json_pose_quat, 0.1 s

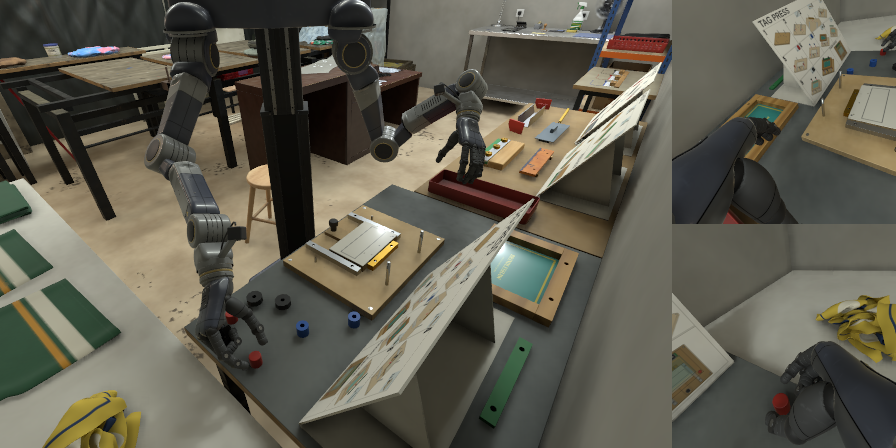R 750 -42 35, 35 61 -71, 87 -50 0, 23, tips 15 21 124, 16 74 125, 6 44 74, -10 40 66, -22 39 60. L 310 450 141, 10 -37 -92, -99 -10 -7, 96, tips 15 20 119, 21 -114 120, 4 -114 121, -12 -115 117, -28 -112 97. Base. Camera 1129 81 561, -82 6 -58, 8 100 -1
{"right": {"position": [0.750, -0.042, 0.035], "rotation": [0.193, -0.801, -0.462, -0.329], "gripper": 0.023, "thumb": [0.015, 0.021, 0.124], "index": [0.016, 0.074, 0.125], "middle": [0.006, 0.044, 0.074], "ring": [-0.010, 0.040, 0.066], "little": [-0.022, 0.039, 0.060]}, "left": {"position": [0.310, 0.450, 0.141], "rotation": [0.104, 0.724, -0.662, 0.165], "gripper": 0.096, "thumb": [0.015, 0.020, 0.119], "index": [0.021, -0.114, 0.120], "middle": [0.004, -0.114, 0.121], "ring": [-0.012, -0.115, 0.117], "little": [-0.028, -0.112, 0.097]}, "base": [0.000, 0.000, 0.000]}

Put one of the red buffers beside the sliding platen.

{"right": {"position": [0.751, -0.043, 0.022], "rotation": [0.187, -0.803, -0.460, -0.331], "gripper": 0.019, "thumb": [0.015, 0.024, 0.124], "index": [0.015, 0.071, 0.125], "ring": [-0.010, 0.041, 0.066], "little": [-0.021, 0.039, 0.060]}, "left": {"middle": [0.004, -0.115, 0.121]}}
